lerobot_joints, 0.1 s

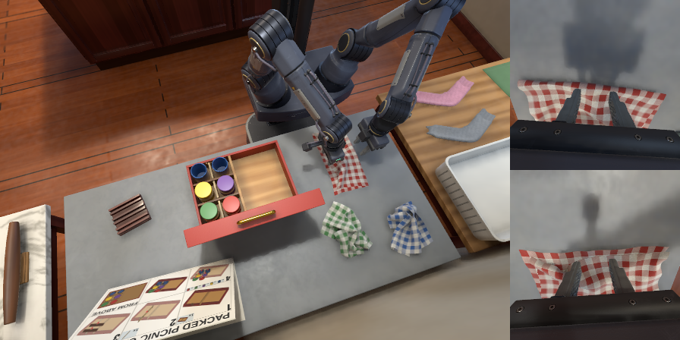R joints -25 33 -6 100 -10 51 -63, 445 -53 854, 0 14 -99, -100 0 0, 42. L joints -10 31 12 102 -24 54 -54, 443 80 854, 0 -11 -99, 100 0 0, 42. Torso joints 409. Base. Camera 759 -421 1730, -37 10 -93, 29 96 -2
{"right_j1.pos": -25.3, "right_j2.pos": 33.1, "right_j3.pos": -5.6, "right_j4.pos": 100.3, "right_j5.pos": -10.1, "right_j6.pos": 51.4, "right_j7.pos": -63.0, "right_grip.pos": 38, "left_j1.pos": -10.3, "left_j2.pos": 31.5, "left_j3.pos": 11.6, "left_j4.pos": 102.0, "left_j5.pos": -23.6, "left_j6.pos": 54.2, "left_j7.pos": -54.2, "left_grip.pos": 38, "t1.pos": 409.1, "forward.pos": 0.0, "left.pos": 0.0, "turn_left.pos": 0.0}

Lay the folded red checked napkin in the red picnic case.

{"right_j1.pos": -25.2, "right_j2.pos": 35.4, "right_j3.pos": -5.5, "right_j4.pos": 101.2, "right_j5.pos": -10.4, "right_j6.pos": 48.2, "right_j7.pos": -62.4, "right_grip.pos": 38, "left_j1.pos": -10.8, "left_j2.pos": 33.8, "left_j3.pos": 10.8, "left_j4.pos": 103.1, "left_j5.pos": -25.0, "left_j6.pos": 51.0, "left_j7.pos": -52.6, "left_grip.pos": 38, "t1.pos": 409.2, "forward.pos": 0.0, "left.pos": 0.1, "turn_left.pos": 0.0}
